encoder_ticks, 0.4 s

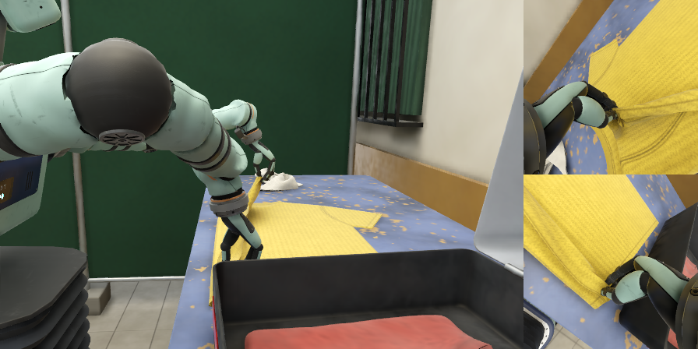R joints 110 45 -98 103 -116 78 -119, 491 -43 54, -41 0 -91, 91 1 -41, 0, tips 13 35 103, 17 48 105, 2 48 104. L joints 55 73 -21 76 102 -98 39, 588 468 118, -22 -1 -98, -98 -1 22, 0, tips 10 -41 101, 18 -45 105, 3 -48 105. Torso joints 170. Base. Camera 485 -682 352, 9 98 -19, 100 -9 2
3302,2555,938,3218,725,2930,696,0,13,35,103,17,48,105,2,48,104,2675,2883,1804,2918,3210,937,2494,0,10,-41,101,18,-45,105,3,-48,105,170,0,0,2048

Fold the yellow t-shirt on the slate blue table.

3280,2534,937,3160,759,2926,645,0,18,67,83,16,25,92,4,36,99,2720,2790,1771,2790,3133,974,2417,0,18,-69,82,16,-23,92,4,-34,98,170,0,0,2048
